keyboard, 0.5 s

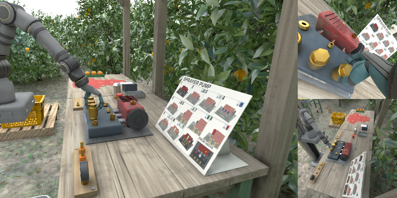R -254 292 882, -10 100 -1, 99 10 13, 36, tips 12 14 105, 21 63 105, 5 63 105. Base. Camera 412, 1 27 96, 100 -3 0

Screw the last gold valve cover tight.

> a1 e47 j1 x15 thumb 0 0 -1
